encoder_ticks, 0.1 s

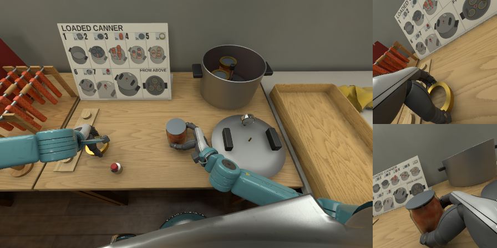R joints 6 29 -49 120 -37 -45 132, 432 -42 833, 48 76 -44, 85 -53 1, 67, tips 15 8 125, 24 89 126, 6 90 125. L joints 91 54 -117 121 28 -71 107, 469 256 816, 0 0 -100, -95 -31 0, 72, tips 16 -3 125, 24 -90 126, 6 -90 126. Torso joints 278. Base. Camera 150 -15 1322, 56 -12 -82, -21 -98 0
2121,2374,1485,3419,1629,1532,3545,67,15,8,125,24,89,126,6,90,125,3089,2658,716,3428,2369,1240,3267,72,16,-3,125,24,-90,126,6,-90,126,278,0,0,2048

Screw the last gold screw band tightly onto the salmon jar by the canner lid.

2121,2374,1485,3418,1630,1532,3545,52,17,41,118,23,73,125,6,73,123,3089,2658,716,3428,2369,1240,3267,56,16,-17,125,24,-84,126,6,-85,125,278,0,0,2048
